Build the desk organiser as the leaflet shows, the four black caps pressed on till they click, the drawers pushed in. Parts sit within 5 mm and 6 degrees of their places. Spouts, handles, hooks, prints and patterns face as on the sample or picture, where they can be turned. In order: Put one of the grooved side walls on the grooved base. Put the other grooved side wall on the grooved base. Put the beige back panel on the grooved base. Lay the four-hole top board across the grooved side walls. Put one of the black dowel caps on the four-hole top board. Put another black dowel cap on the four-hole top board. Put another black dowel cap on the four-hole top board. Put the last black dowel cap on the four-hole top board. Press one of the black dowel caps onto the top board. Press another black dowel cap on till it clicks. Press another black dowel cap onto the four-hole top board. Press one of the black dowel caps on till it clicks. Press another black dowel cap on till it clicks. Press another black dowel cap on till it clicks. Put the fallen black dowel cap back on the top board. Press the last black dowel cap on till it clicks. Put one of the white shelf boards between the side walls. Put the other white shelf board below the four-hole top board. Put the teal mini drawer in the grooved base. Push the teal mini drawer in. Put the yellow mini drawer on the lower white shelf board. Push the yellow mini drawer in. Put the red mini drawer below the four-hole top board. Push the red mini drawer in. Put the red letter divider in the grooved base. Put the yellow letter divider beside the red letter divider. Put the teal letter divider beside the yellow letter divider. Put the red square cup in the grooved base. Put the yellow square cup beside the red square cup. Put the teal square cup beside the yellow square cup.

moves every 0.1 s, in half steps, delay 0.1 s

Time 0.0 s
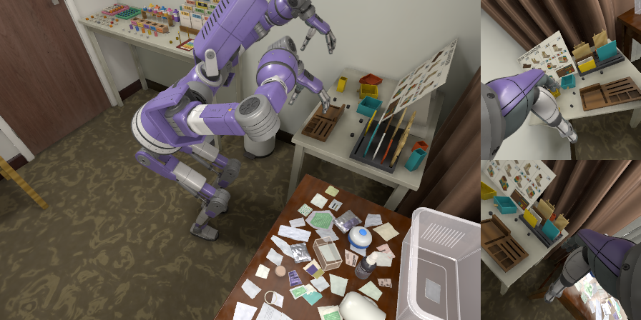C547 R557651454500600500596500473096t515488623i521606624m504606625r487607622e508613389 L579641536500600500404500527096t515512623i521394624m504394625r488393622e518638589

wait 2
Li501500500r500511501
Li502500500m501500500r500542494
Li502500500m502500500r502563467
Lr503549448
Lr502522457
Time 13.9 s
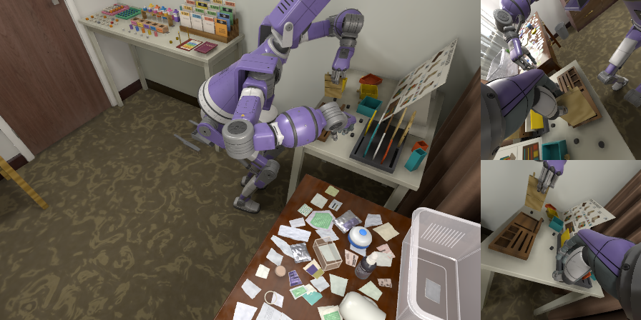C547 R588680444512598512571483568025t515527624i523567625m506567625r490540566e496643402 L600668519514598510546485588005t515463624i524444626m507443625r490458556e615643602

L503544495500510498500
L512530492
L507516495
hold
hold
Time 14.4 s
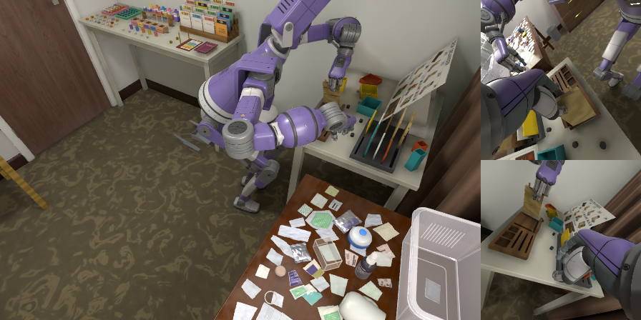C547 R588680444512598512571483568025t515527624i523567625m506567625r490540566e496643402 L600677518517598509552483584005t515463624i524444626m507443625r490458556e614648602

hold
L503502495500502500500
L506502493
L505502495
hold
hold
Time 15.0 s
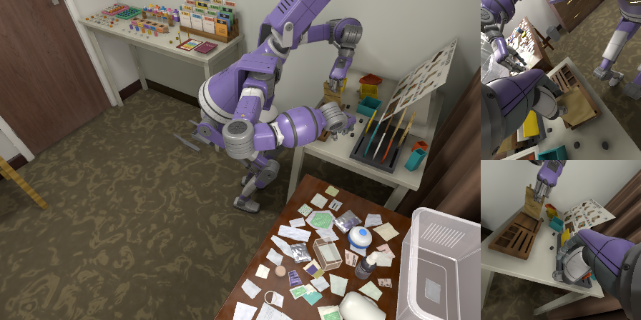C547 R588680444512598512571483568025t515527624i523567625m506567625r490540566e496643402 L601677517517598509552484584005t515463624i524444626m507443625r490458556e615648601

hold
L500506500t503485495i498509496r500499500
L500512500500498500500
L492512498
L486504499498500502500
L496498509489500506500
L510498522481500512500
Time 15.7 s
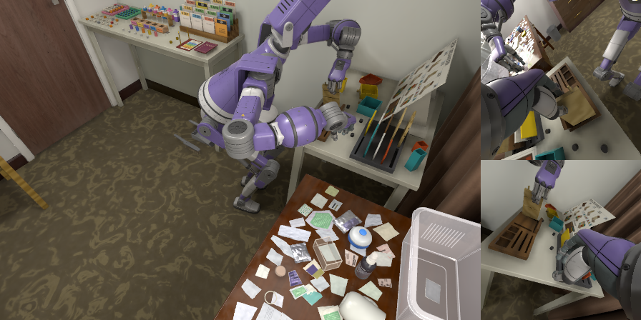C547 R588680444512598512571483568025t515527624i523567625m506567625r490540566e496643402 L600679517516598508552484584004t516463624i524444625m507444625r490457556e615649601

L517498528476500517500
L519498526475500519500
L527506516485500523500
L534514505497500526500
L529524496503500523500
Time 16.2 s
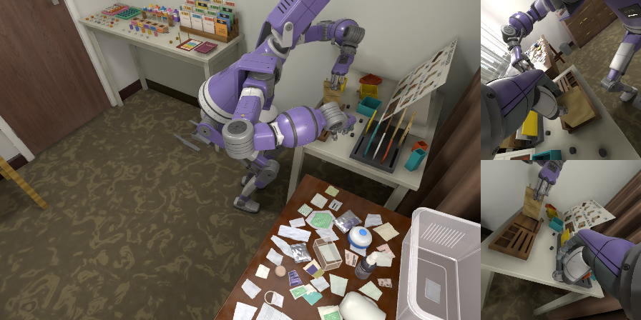C547 R588680444513598512571483568025t515527624i523567625m506567625r490540566e496643402 L604678522501599490552508585004t516463624i524444625m507444625r490457556e607655614

L518528494505500513500
L507520495505500505500
L502512498
hold
hold
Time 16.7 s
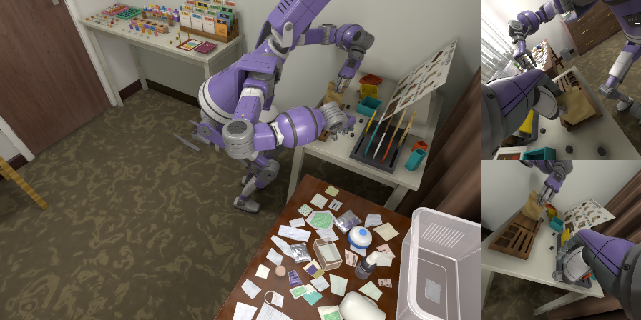C547 R588680444513598512571483568025t515527624i523567625m506567625r490540566e496643402 L608682521490599492551512585004t516463624i523444625m507444625r490457556e608658611

L500510500t503477491i498512496m499509496
L500512500t504473488i497514494m499511494
Lt504473488
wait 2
L498506502
L496502501t503480492i499511496m499509496
Lt501493498i500504499m500503499
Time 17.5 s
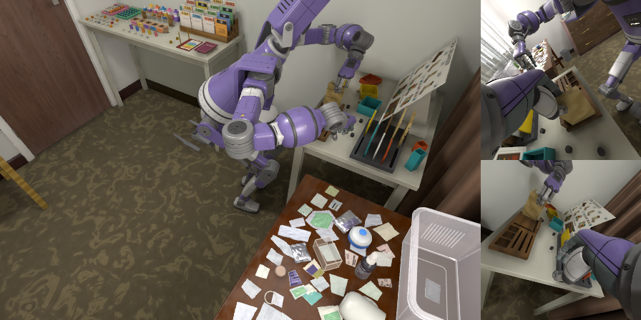C547 R588680444512598512571483568025t515527624i523567625m506567625r490540566e496643402 L607682522490599492551512585003t516462624i523444625m507444624r490457556e608658612

L498502500t500501500i500499500m500499500
Lt500501500i499499500m500499500
Lt500501500i499498500m500498500
Lt500502500i499498500m500498500
Lt500505500i500494500m500494500r500501502
Lt500506500m500494500r500501505
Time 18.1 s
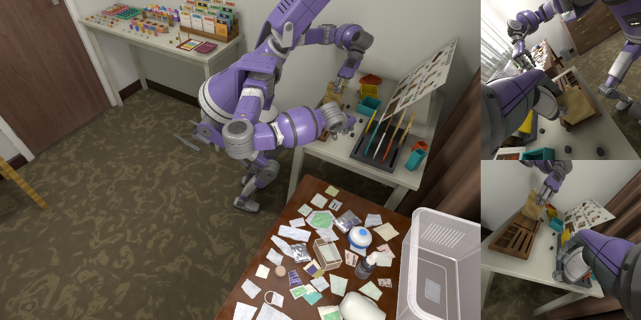C547 R588680444512598512571483568025t515527624i523567625m506567625r490540566e496643402 L607682522490599493551511585009t516465624i523441626m507441625r490457556e608658612

Lm500496500r500503506
Lr500502506
L500494500r500501505
L500472500
L500448500r500500502e509472494
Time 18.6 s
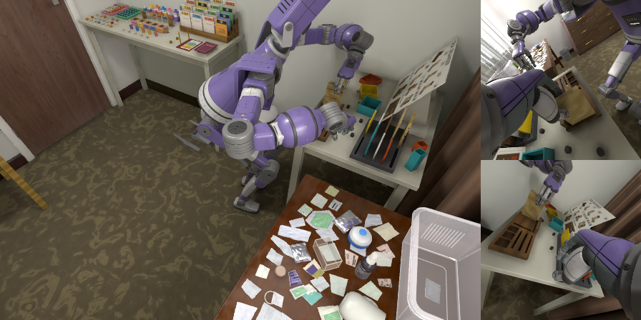C547 R588680444513598512571483568025t515527624i523567625m506567625r490540566e496643402 L607682522490599493551511585020t516471624i523436626m507436625r490460563e608658612

L500434500e512466492
L500430500e510466492
L500428500
L500430500
L500456500
